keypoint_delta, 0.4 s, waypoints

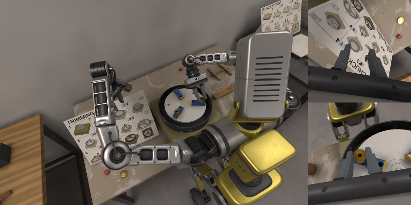R 172 701 521, 28 65 -71, -93 0 -37, 25. L -231 572 422, 0 100 0, -47 0 -88, 37. Base. Camera 895, -10 80 59, 99 12 0

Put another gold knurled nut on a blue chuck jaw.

R500505500477500491523500509 L500500500 B499500500
